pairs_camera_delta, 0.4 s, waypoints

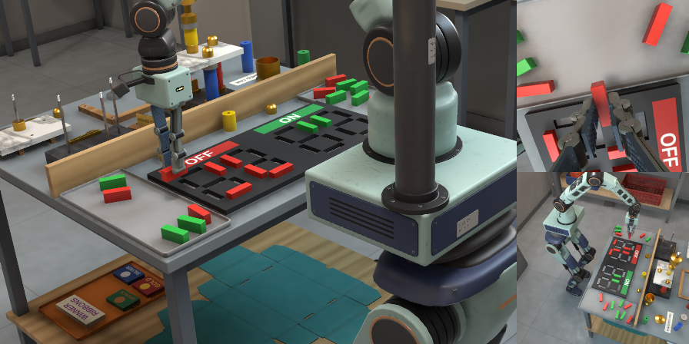R -160 -23 1609, 8 89 44, -71 -26 65, 15. Base. Camera 750, -8 -90 -43

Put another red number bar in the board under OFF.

position x=+62 y=-9 z=+27 rotation rx=-0.2 ry=+2.7 rz=+0.8 grip=-6 | base forward=+0 left=+0 turn_left=+0.0
